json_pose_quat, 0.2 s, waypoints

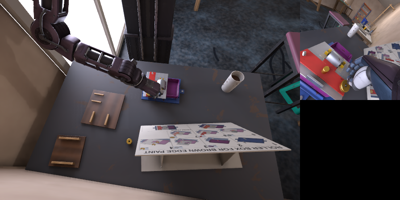R 251 68 61, 0 1 -100, 1 100 1, 8, tips 9 39 99, 20 59 105, 6 60 105, -8 34 56, -18 33 50. Base. Camera 575 106 694, -41 -7 -91, -14 99 -1
{"arm": {"position": [0.251, 0.068, 0.061], "rotation": [0.002, -0.007, -1.000, -0.006], "gripper": 0.008, "thumb": [0.009, 0.039, 0.099], "index": [0.020, 0.059, 0.105], "middle": [0.006, 0.060, 0.105], "ring": [-0.008, 0.034, 0.056], "little": [-0.018, 0.033, 0.050]}, "base": [0.000, 0.000, 0.000]}

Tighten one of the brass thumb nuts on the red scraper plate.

{"arm": {"position": [0.253, 0.057, 0.060], "rotation": [0.000, -0.007, -1.000, 0.000], "gripper": 0.053, "thumb": [0.004, -0.008, 0.102], "ring": [-0.009, 0.034, 0.055], "little": [-0.017, 0.033, 0.050]}}
